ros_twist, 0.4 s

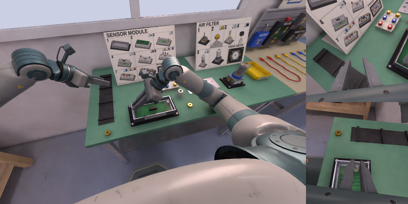R 453 -20 914, 6 63 -78, 99 -10 0, 15. L 589 102 988, 42 -51 -75, -77 -64 0, 34. Camera 124 -18 1373, 58 -17 -80, -28 -96 0

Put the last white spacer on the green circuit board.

right_twist: {linear: {x: 0.000, y: 0.004, z: -0.001}, angular: {x: 0.00, y: 0.00, z: 0.00}}
right_gripper: {position: 0.000}
left_twist: {linear: {x: 0.000, y: 0.002, z: -0.001}, angular: {x: 0.00, y: 0.00, z: 0.00}}
left_gripper: {position: 0.034}
